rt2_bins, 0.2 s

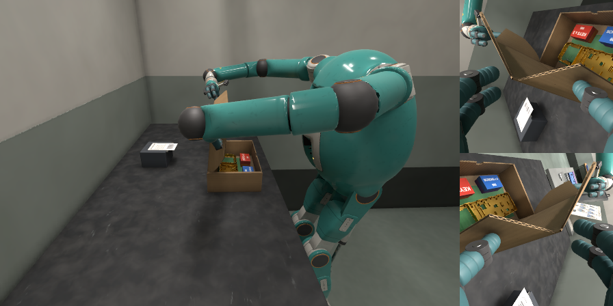R 502 -177 253, -13 92 -37, 34 39 85, 73, tips 0 -46 145, 12 44 146, -12 44 147. L 504 171 254, -15 -92 -35, -34 39 -86, 74, tips 0 46 146, 12 -45 146, -12 -45 147. Base. Camera 486 882 495, -4 -91 -42, -100 4 1

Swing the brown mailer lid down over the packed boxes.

0 120 143 127 132 125 127 107 128 128 128 128 128 128 128 128 128 120 113 127 125 126 128 106 128 128 128 128 128 128 128 128 128 128 128 128
